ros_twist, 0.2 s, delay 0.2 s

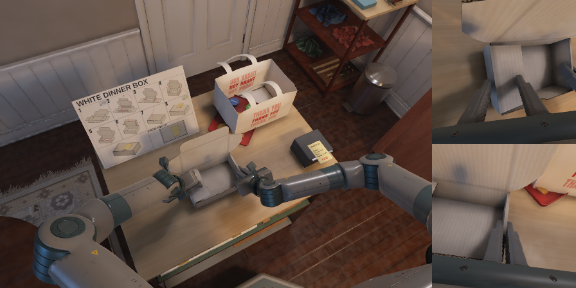R 618 -78 44, 71 -2 -71, 0 -100 2, 6. L 618 116 65, 16 -40 -90, 0 -91 40, 50. Base. Camera 225 266 1106, 44 -26 -86, -45 -89 4

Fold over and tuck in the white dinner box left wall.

right_twist: {linear: {x: 0.000, y: 0.000, z: 0.000}, angular: {x: 0.00, y: 0.00, z: 0.00}}
right_gripper: {position: 0.006}
left_twist: {linear: {x: 0.002, y: 0.009, z: -0.033}, angular: {x: 0.51, y: -0.57, z: 0.13}}
left_gripper: {position: 0.040}
cmd_vel: {linear: {x: 0.000, y: 0.000}, angular: {z: 0.00}}
